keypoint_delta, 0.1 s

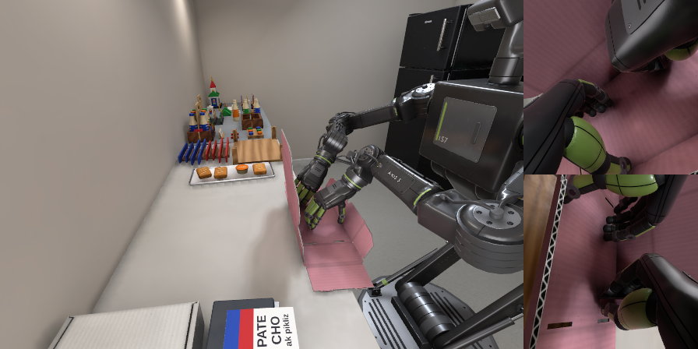R 116 453 712, -40 90 18, -43 -1 -90, 0, tips 12 41 124, 20 52 125, 4 53 125, -12 54 121, -28 55 108. L 166 456 604, -1 100 0, 100 1 3, 73, tips 12 -3 124, 21 -92 125, 4 -90 125, -12 -92 122, -27 -93 108. Base. Camera 1312, -2 44 90, 100 5 0

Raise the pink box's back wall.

R495512502501501498503502497t508536480i499482491m501491496r500496498l501499500 L501511503488498505519501497t506491501i500501500m500505501r500500500l500500500 B500500500
